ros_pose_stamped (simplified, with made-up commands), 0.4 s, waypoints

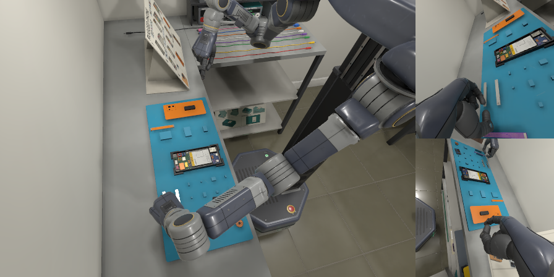R 334 -299 930, -14 -13 -98, 69 70 -19, 0, tips 33 78 94, 28 109 121, 5 40 64, -10 37 59, -22 38 55. L 567 240 843, -1 0 -100, -38 93 0, 5, tips 18 -31 106, 18 -59 107, 6 -44 73, -10 -40 66, -21 -39 59. Base. Camera 553 447 1518, -18 -55 -82, -97 24 5
right_pose: {position: {x: 0.3345, y: -0.2994, z: 0.9303}, orientation: {x: -0.377, y: -0.921, z: 0.088, w: 0.039}}
right_gripper: {position: 0.0000}
right_thumb: {thumb_x: 0.0329, thumb_y: 0.0777, thumb_z: 0.0944}
right_index: {index_x: 0.0284, index_y: 0.1094, index_z: 0.1211}
right_middle: {middle_x: 0.0053, middle_y: 0.0404, middle_z: 0.0639}
right_ring: {ring_x: -0.0096, ring_y: 0.0374, ring_z: 0.0588}
right_little: {little_x: -0.0219, little_y: 0.0376, little_z: 0.0546}
left_pose: {position: {x: 0.5670, y: 0.2402, z: 0.8434}, orientation: {x: 0.192, y: -0.981, z: 0.000, w: 0.005}}
left_gripper: {position: 0.0050}
left_thumb: {thumb_x: 0.0177, thumb_y: -0.0314, thumb_z: 0.1058}
left_index: {index_x: 0.0184, index_y: -0.0592, index_z: 0.1071}
left_middle: {middle_x: 0.0059, middle_y: -0.0436, middle_z: 0.0730}
left_ring: {ring_x: -0.0099, ring_y: -0.0401, ring_z: 0.0657}
left_little: {little_x: -0.0215, little_y: -0.0392, little_z: 0.0590}
base: {forward: 0.0000, left: 0.0000, turn_left: 0.000}

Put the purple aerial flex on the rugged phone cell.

right_pose: {position: {x: 0.3346, y: -0.2990, z: 0.9304}, orientation: {x: -0.377, y: -0.921, z: 0.088, w: 0.039}}
right_thumb: {thumb_x: 0.0330, thumb_y: 0.0777, thumb_z: 0.0948}
right_middle: {middle_x: 0.0050, middle_y: 0.0395, middle_z: 0.0638}
right_ring: {ring_x: -0.0096, ring_y: 0.0375, ring_z: 0.0587}
right_little: {little_x: -0.0222, little_y: 0.0374, little_z: 0.0553}
left_pose: {position: {x: 0.5977, y: 0.2880, z: 0.8269}, orientation: {x: 0.039, y: -0.999, z: 0.000, w: 0.002}}
left_gripper: {position: 0.0036}
left_thumb: {thumb_x: 0.0178, thumb_y: -0.0329, thumb_z: 0.1066}
left_index: {index_x: 0.0184, index_y: -0.0610, index_z: 0.1080}
left_middle: {middle_x: 0.0058, middle_y: -0.0437, middle_z: 0.0731}
left_little: {little_x: -0.0213, little_y: -0.0392, little_z: 0.0590}
